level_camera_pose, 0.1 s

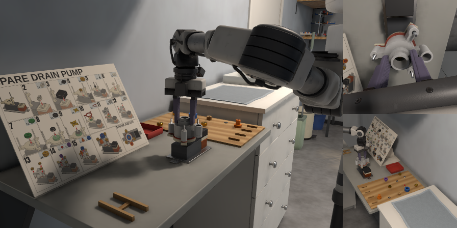R 41 243 863, 0 100 -1, 93 0 -36, 37. Base. Camera 363, 0 26 97, 100 -1 0
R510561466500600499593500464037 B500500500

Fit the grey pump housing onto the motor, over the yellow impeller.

R510561466500600499593500464047
